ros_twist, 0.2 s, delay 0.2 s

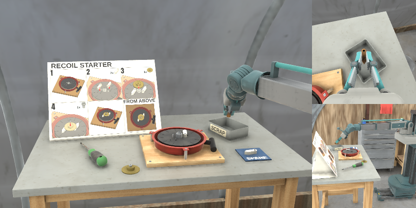R 984 248 952, 69 -13 -72, -18 -98 0, 12. Camera -147 705 1341, 95 -14 -29, -15 -99 1

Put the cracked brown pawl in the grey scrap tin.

twist: {linear: {x: 0.003, y: -0.002, z: -0.006}, angular: {x: 0.00, y: 0.00, z: 0.00}}
gripper: {position: 0.000}
